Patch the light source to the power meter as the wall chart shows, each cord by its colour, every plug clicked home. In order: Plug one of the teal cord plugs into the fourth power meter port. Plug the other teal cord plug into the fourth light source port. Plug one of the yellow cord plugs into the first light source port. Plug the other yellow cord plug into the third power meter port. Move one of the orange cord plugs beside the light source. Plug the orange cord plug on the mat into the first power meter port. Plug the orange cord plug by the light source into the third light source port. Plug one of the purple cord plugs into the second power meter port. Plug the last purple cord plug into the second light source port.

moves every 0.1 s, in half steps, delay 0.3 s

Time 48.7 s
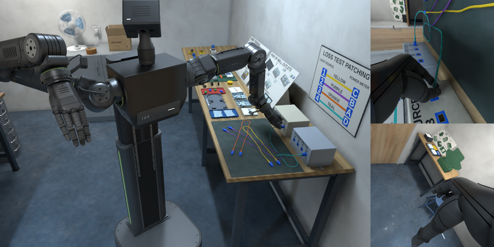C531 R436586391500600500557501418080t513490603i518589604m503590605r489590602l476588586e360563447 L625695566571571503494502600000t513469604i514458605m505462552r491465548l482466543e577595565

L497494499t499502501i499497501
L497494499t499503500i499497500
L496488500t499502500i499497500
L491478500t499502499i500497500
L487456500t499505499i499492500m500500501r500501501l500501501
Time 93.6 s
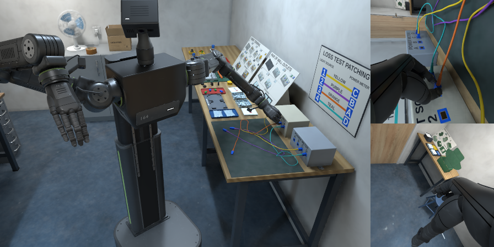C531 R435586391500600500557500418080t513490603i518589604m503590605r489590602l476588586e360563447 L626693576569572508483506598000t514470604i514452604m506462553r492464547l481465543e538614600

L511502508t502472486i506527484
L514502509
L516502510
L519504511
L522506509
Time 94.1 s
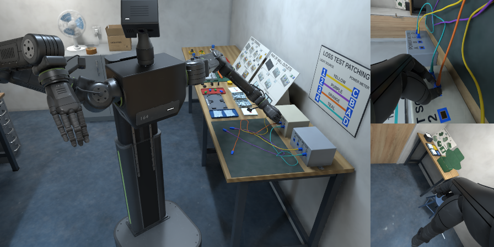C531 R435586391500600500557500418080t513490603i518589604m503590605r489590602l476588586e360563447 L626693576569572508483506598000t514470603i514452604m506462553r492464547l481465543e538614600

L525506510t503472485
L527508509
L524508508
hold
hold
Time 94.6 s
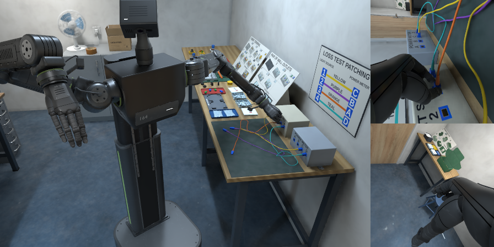C531 R434586391500600501557500418080t513490603i518589604m503590605r489590602l476588586e360563447 L627693577569572507483506598000t515469603i514452604m506462553r492464547l481465543e540614600

L513506504t500479490i504522489
L509504504t500493497i501508497
L504502503t500501500i500499500
L497502499t500501500
L487504497t500502500i500499500
L479506495
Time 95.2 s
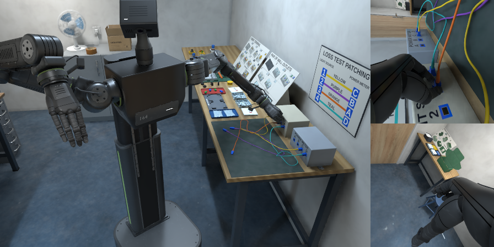C531 R434586391500600500557500418080t513490603i518589604m503590605r489590602l476588586e360563447 L628693577569572507483506598000t517469603i514450605m506462553r492464547l481465543e540614599

L474506493
L476506492
L483504493
L492502497t496505502i499498501m500501510r500503508l501503507
Lt497500501i500502500m500501509
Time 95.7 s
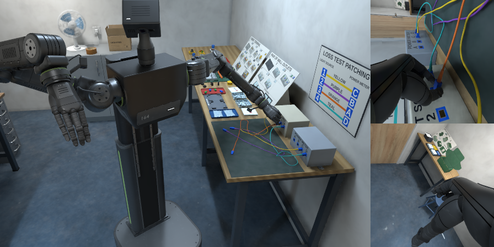C531 R435586391500600500557501418080t513490603i518589604m503590605r489590602l476588586e360563447 L626694576569572508483506598003t517471603i514448605m506462553r492464547l481465543e537614601

Lt498494499i501508498m500500504r500501504l501501504
Lt498502500i499499500m499500502r500500502l500500502
Lt499504501
Li499494501m500500502r500500502
hold
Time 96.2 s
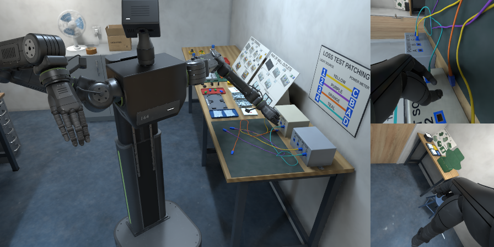C531 R435586391500600500557501418080t513490603i518589604m503590605r489590602l476588586e360563447 L623694576569572508483506598002t514472604i514450605m506463561r492466554l482467549e535615601

hold
hold
hold
L496488497t500503500i500496500
L492476497
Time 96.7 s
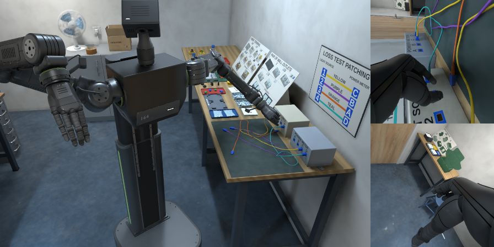C531 R435586391500600500557500418080t513490603i518589604m503590605r489590602l476588586e360563447 L623694576569572508483506598008t513476605i513447605m505463562r492466555l482467550e535614601

L478462493500506500500t500503500
L467456488500512500500
L455458478500530500500
L447464471502546499500
L438472462502558499500e495466503
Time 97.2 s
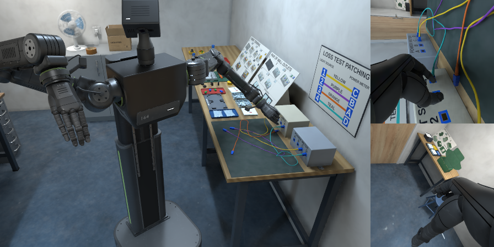C531 R435586391500600500557501418080t513490603i518589604m503590605r489590602l476588586e360563447 L622691575569572508484506598012t513478605i513443605m506463562r492466556l482467550e534612602

L432478456502566499500e502470499
L428484452500568500500e510476497
L424488449500570500500
L425492446499570498500
L424494444501570497500
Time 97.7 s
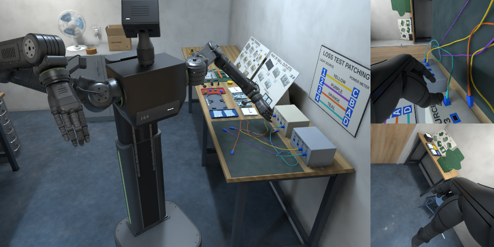C531 R435586391500600500557500418080t513490603i518589604m503590605r489590602l476588586e360563447 L610683568569571486516504599013t513479605i513443605m506463562r492466556l482467550e532603604

L426496443501570497500
L425500442500572500500
L425504442500572500500
L427506441500570500500
L429508440499570498500
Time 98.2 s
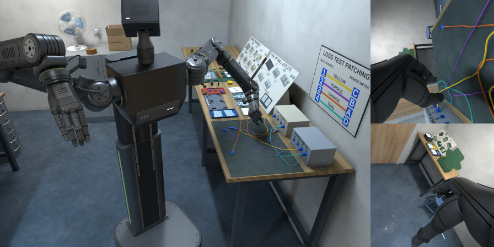C531 R435586391500600500557500418080t513490603i518589604m503590605r489590602l476588586e360563447 L594681556554570454562503578013t513479605i513443605m506463562r492466556l482467550e535597602

L431510441499570498500e548504475
L432514443499570498500
L435518443500570500500
L439522446500570500500
L442524449499568498500
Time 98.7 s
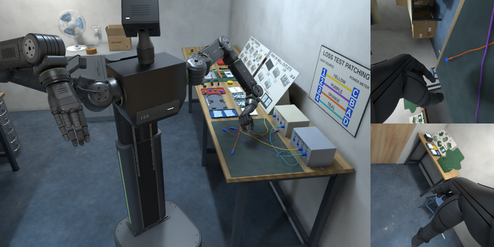C531 R435586391500600500557500418080t513490603i518589604m503590605r489590602l476588586e360563447 L577683542525570433593502536013t513479605i513443605m506463562r492466556l482467550e545596598

L451526453499562498500
L460530462499554498500
L469536471500540500500
L476538479500526500500
L485528488500514500500
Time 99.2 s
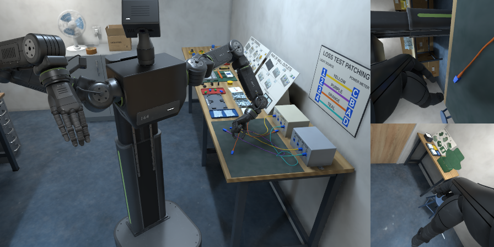C531 R435586391500600500557501418080t513490603i518589604m503590605r489590602l476588586e360563447 L563688531490569429599500486013t513479605i513443605m506463562r492466556l482467550e558598589

hold
L497504499
hold
L498500501
L498502501
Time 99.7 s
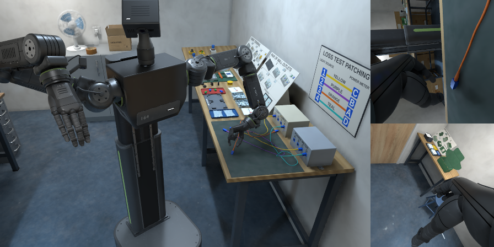C531 R435586391500600500557501418080t513490603i518589604m503590605r489590602l476588586e360563447 L558694526475569432594500466013t513479605i513443605m506463562r492466556l482467550e566603582

L496514502
L496530502502500499500
L496538502
L498540501
L498534501
L501528502
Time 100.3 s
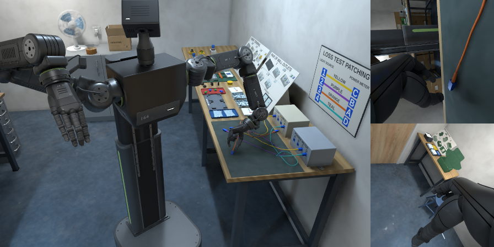C531 R435586391500600500557501418080t513490603i518589604m503590605r489590602l476588586e360563447 L557697526475569432594500466013t513479605i513443605m506463562r492466556l482467550e567603580

L498516501
L499508503
L498502501
hold
hold
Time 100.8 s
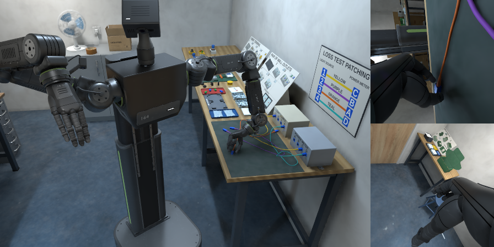C531 R435586391500600500557501418080t513490603i518589604m503590605r489590602l476588586e360563447 L557704527476570433594500466013t513479605i513443605m506463562r492466556l482467550e571606575

Lt501496500i500501501
L497500499498498501500t501494500i500503500
Li500504500
Lt500494500i500506500
Lt500495500
Lt501495500i501505500
Lt501495500i501507500
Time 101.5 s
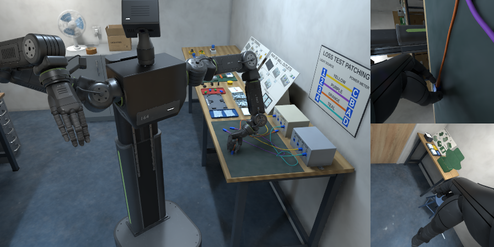C531 R435586391500600500557501418080t513490603i518589604m503590605r489590602l476588586e360563447 L557704526476569432594500467008t512475605i513445605m506463562r492466556l482467550e571607575

Lt500495500i501507500
Lt501496498i501505498
Lt501492497i502509496m500500499r500500498l500500499
Lt501487495i502513494m500500497l501500498
Lr500500497
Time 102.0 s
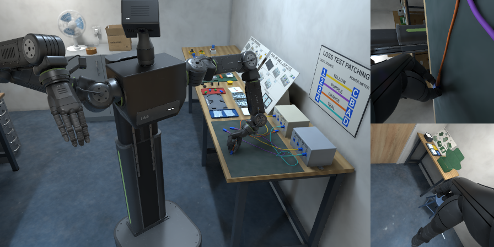C531 R435586391500600500557501418080t513490603i518589604m503590605r489590602l476588586e360563447 L557704527476569432594500467001t512470605i513449607m506463562r492466556l482467550e571607575

Lm500500497l501500498
L500498500t502488496m500500497r500500498l500500498
L502486499r500500498l500500498
L503472501499496498500t502490497i502510497m500500497r500500498l500500498
L508454503499484498500t501494498i501507498r500500498
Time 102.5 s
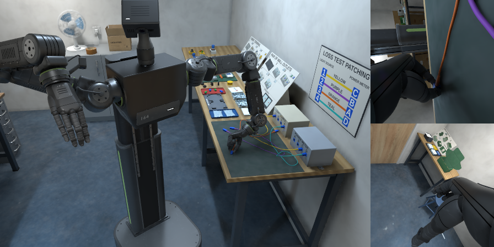C531 R435586391500600500557501418080t513490603i518589604m503590605r489590602l476588586e360563447 L557704526476569432594500467000t512469604i513450605m506463559r492466553l483467548e571607575

L516442505500468500500i501506498m500500498r500499498l500499499
L528436506500450500500t501493498i501508498
L538436508500440500500t501491497l500499499
L549442508500432500500t501490497i502510497m500499499r500499499
L556450509498430501500t501489496i502511496m500499498r500499498l500499499
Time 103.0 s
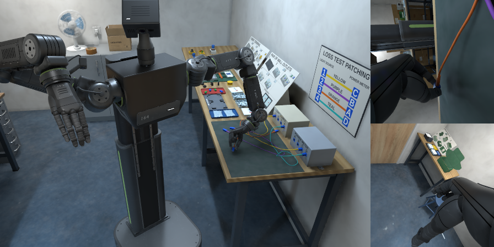C531 R435586391500600501557501418080t513490603i518589604m503590605r489590602l476588586e360563447 L559697527482570430597500475001t513470605i513450606m506463555r492466550l482467545e566603581

L561458509498430501500t501488496i502512496l500499499
L565464509497432499500l500499499
L569470507499432498500r499499499
L572476508500430500500
L574480509500430500500
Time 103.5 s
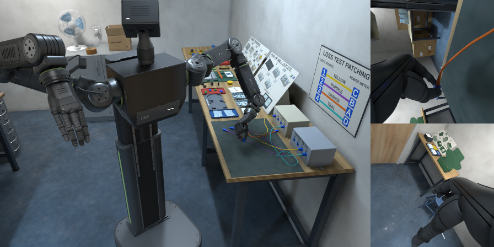C531 R435586391500600500557501418080t513490603i518589604m503590605r489590602l476588586e360563447 L571685528517570430597500523001t513469604i514450606m506462553r492465548l482465544e553595592

L576484508500430500500
L578490507499430498500
L580496506499430498500
L580502506499430498500
L580506506500430500500
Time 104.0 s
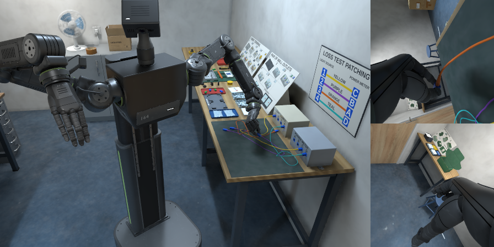C531 R435586391500600500557501418080t513490603i518589604m503590605r489590602l476588586e360563447 L588680530549570448573500569000t512469604i514450606m506462553r491464547l482465543e545593597

L581514505500430500500
L581520504500432500500
L573526503502438499500
L566530502502444499500
L557538502502460499500
